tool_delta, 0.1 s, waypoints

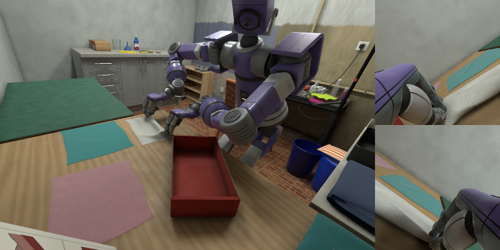R -171 379 814, -40 87 -30, -69 -50 -52, 0, tips 13 38 124, 20 49 125, 4 51 126, -12 47 122. L -53 376 654, -47 81 -35, 64 59 49, 0, tips 16 -43 124, 22 -51 125, 4 -52 126, -13 -47 122. Base. Camera 406, 4 46 89, 100 -8 0

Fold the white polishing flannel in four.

R499493502501500500501t504517494i499489495m501494497r500500500 L499507501500500500500t501484494i499509496m501507497r500499500 B499500500
